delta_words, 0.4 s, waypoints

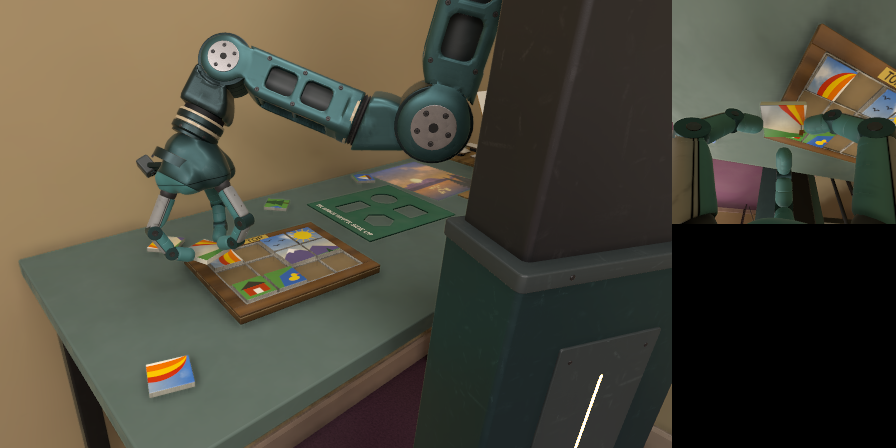R -150 307 567, 18 98 -9, 84 -10 53, 41, tips 0 -34 139, 29 17 138, -17 10 132. Base. Camera 376, 2 42 91, 100 -4 0

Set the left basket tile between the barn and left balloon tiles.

R right 23 down 11 away 15 cw 17 close 15t500511495i488491493m501500499 B500500500
